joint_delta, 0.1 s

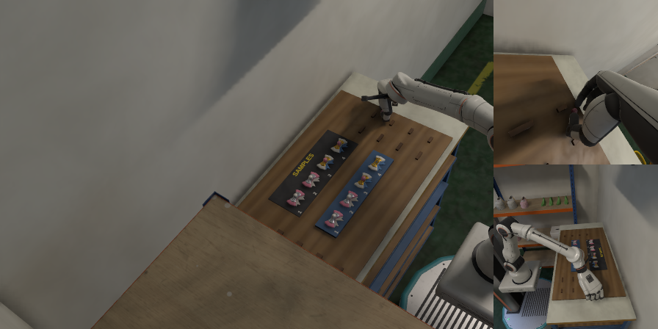R joints 19 14 100 -45 46 44, 643 -265 851, 0 0 -100, 58 -81 0, 7, tips 25 46 154, 25 88 157, 9 61 105, -14 57 94, -30 56 85. Torso joints 318. Base. Camera 72 996 2332, 45 -42 -79, -78 -62 -12

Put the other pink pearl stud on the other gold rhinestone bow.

R500500500500500501498t500502501i500497500m500500499r500500500l500500500 B500500500
